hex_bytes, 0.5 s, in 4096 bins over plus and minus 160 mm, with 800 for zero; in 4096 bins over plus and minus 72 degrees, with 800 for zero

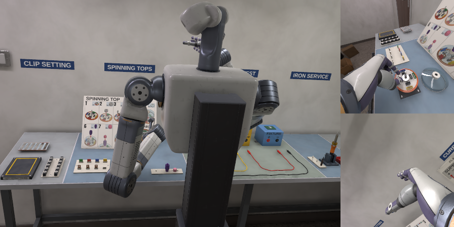R 109 163 1480, -92 -12 39, 40 -8 91, 96, tips 15 -12 123, 21 106 124, 4 106 125, -13 107 122, -28 104 102. L -144 710 1274, -13 88 46, 98 4 19, 3, tips 15 -33 124, 16 -59 126, 7 -43 73, -10 -40 64, -22 -39 58. Base. Camera 1594, 3 35 94, 100 -8 0

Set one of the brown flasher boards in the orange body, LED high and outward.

8008008008008008000008008008008008008008008008008008008008008008007F58038177F7807807FFF800800800800800800800800800800800800800800800800800800
